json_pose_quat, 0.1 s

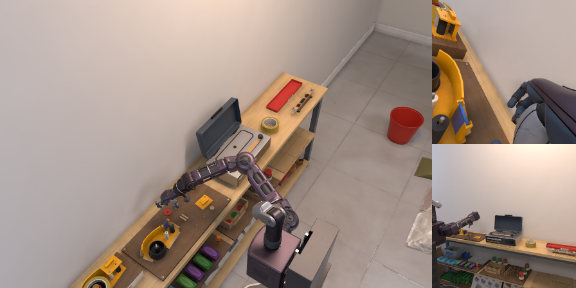R 590 9 891, 2 20 -98, 81 57 13, 31, tips 12 9 91, 13 70 91, 6 36 62, -8 33 55, -18 32 50. Base. Camera -229 707 2390, 41 -56 -72, -82 -57 -3
{"arm": {"position": [0.590, 0.009, 0.891], "rotation": [0.040, -0.453, -0.886, -0.095], "gripper": 0.031, "thumb": [0.012, 0.009, 0.091], "index": [0.013, 0.070, 0.091], "middle": [0.006, 0.036, 0.062], "ring": [-0.008, 0.033, 0.055], "little": [-0.018, 0.032, 0.050]}, "base": [0.000, 0.000, 0.000]}

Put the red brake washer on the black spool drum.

{"arm": {"position": [0.603, -0.001, 0.888], "rotation": [0.027, -0.329, -0.942, -0.060], "thumb": [0.013, 0.009, 0.091], "middle": [0.006, 0.037, 0.061], "ring": [-0.008, 0.034, 0.055]}}
